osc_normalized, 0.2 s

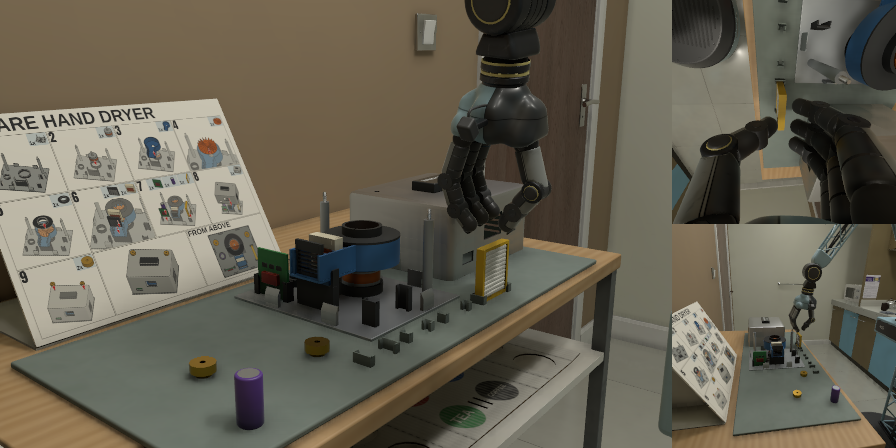R 568 -147 127, 12 -12 -99, 99 14 10, 16, tips 0 -21 176, 30 19 178, 0 19 178, -30 19 178. Camera 14 625 339, 73 -64 -24, -66 -75 -1

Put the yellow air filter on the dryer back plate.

[-0.002, 0.001, -0.052, -0.005, -0.005, 0.007, 0.66, 0.000, -0.016, 0.000, 0.000, 0.015, 0.000, 0.000, 0.022, 0.000, 0.000, 0.015, 0.000]
